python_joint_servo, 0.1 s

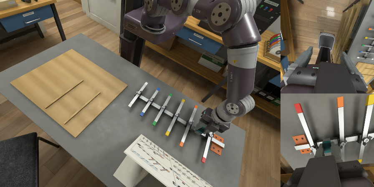R joints 27 66 -1 74 0 40 60, 517 -416 55, 1 0 -100, -100 -5 -1, 25. L joints -29 14 -9 120 0 55 30, 351 25 321, 0 0 -100, 0 -100 0, 94. Torso joints 800. Base. Camera 323 -799 593, -20 54 -81, 82 55 16
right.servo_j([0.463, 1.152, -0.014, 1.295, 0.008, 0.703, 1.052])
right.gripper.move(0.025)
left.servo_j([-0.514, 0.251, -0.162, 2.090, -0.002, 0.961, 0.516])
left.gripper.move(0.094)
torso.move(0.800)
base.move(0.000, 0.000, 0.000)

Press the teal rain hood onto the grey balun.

right.servo_j([0.464, 1.149, -0.016, 1.295, 0.011, 0.706, 1.049])
right.gripper.move(0.000)
left.servo_j([-0.514, 0.250, -0.161, 2.092, -0.002, 0.959, 0.515])
